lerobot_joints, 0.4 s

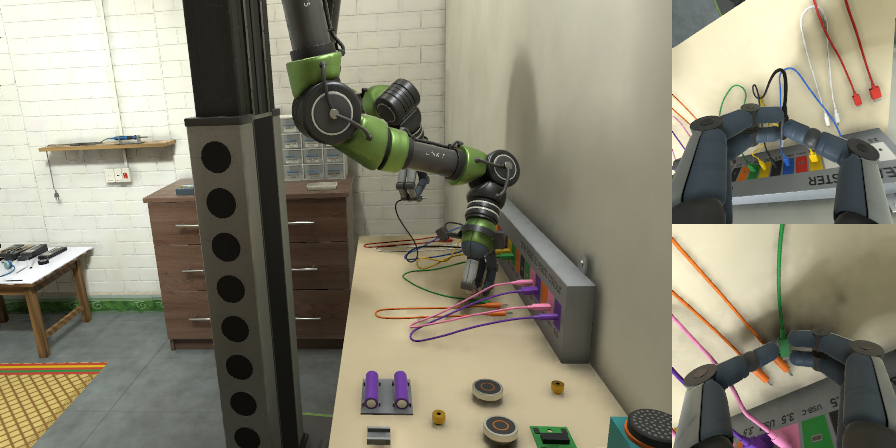R joints -26 1 72 -27 -104 -42, 380 -128 814, 0 -1 -100, 36 93 -1, 8, tips 0 -13 129, 12 12 130, -12 12 130. L joints -47 -28 120 -34 -103 -66, 252 116 940, 4 -10 -99, 35 93 -8, 0, tips 0 7 125, 12 -9 130, -12 -10 131. Torso joints 801. Base. Camera 321 -1067 1225, -21 94 -27, 98 20 -5
{"right_j1.pos": -26.2, "right_j2.pos": 1.2, "right_j3.pos": 72.4, "right_j4.pos": -26.9, "right_j5.pos": -104.1, "right_j6.pos": -41.9, "right_grip.pos": 7, "right_thumb_x.pos": 0.0, "right_thumb_y.pos": -13.1, "right_thumb_z.pos": 128.9, "right_index_x.pos": 11.5, "right_index_y.pos": 12.1, "right_index_z.pos": 130.0, "right_middle_x.pos": -11.5, "right_middle_y.pos": 12.4, "right_middle_z.pos": 130.1, "left_j1.pos": -47.2, "left_j2.pos": -27.9, "left_j3.pos": 119.8, "left_j4.pos": -34.1, "left_j5.pos": -103.3, "left_j6.pos": -66.5, "left_grip.pos": 0, "left_thumb_x.pos": 0.0, "left_thumb_y.pos": 7.3, "left_thumb_z.pos": 125.2, "left_index_x.pos": 11.5, "left_index_y.pos": -9.1, "left_index_z.pos": 130.2, "left_middle_x.pos": -11.5, "left_middle_y.pos": -9.8, "left_middle_z.pos": 130.6, "t1.pos": 801.4, "forward.pos": 0.0, "left.pos": 0.0, "turn_left.pos": 0.0}

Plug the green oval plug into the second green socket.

{"right_j1.pos": -26.2, "right_j2.pos": 2.3, "right_j3.pos": 68.0, "right_j4.pos": -26.6, "right_j5.pos": -101.1, "right_j6.pos": -40.4, "right_grip.pos": 8, "right_thumb_x.pos": 0.0, "right_thumb_y.pos": -14.7, "right_thumb_z.pos": 129.9, "right_index_x.pos": 11.5, "right_index_y.pos": 13.1, "right_index_z.pos": 130.6, "right_middle_x.pos": -11.5, "right_middle_y.pos": 13.3, "right_middle_z.pos": 130.7, "left_j1.pos": -47.1, "left_j2.pos": -27.9, "left_j3.pos": 119.8, "left_j4.pos": -34.1, "left_j5.pos": -103.3, "left_j6.pos": -66.5, "left_grip.pos": 0, "left_thumb_x.pos": 0.0, "left_thumb_y.pos": -9.5, "left_thumb_z.pos": 112.9, "left_index_x.pos": 11.5, "left_index_y.pos": 7.9, "left_index_z.pos": 117.3, "left_middle_x.pos": -11.5, "left_middle_y.pos": 8.1, "left_middle_z.pos": 118.6, "t1.pos": 801.4, "forward.pos": 0.0, "left.pos": 0.0, "turn_left.pos": 0.0}
